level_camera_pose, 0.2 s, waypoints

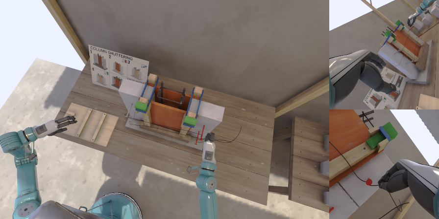R 241 858 191, 30 55 78, -2 -81 59, 0, tips 13 43 123, 20 48 125, 4 48 124. L -448 840 236, 41 82 40, -74 56 -37, 66, tips 15 -6 125, 21 -87 126, 4 -87 126. Base. Camera 1203, 2 93 36, 100 -2 0
R560715298530555578498419559000t500500500i500500500m500500500 L388710309541582540426556463066t500500500i500500500m500500500 B500500500

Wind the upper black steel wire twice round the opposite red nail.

R561715299530559575496422563000t502499499i501504500m500506501 Lt500501500
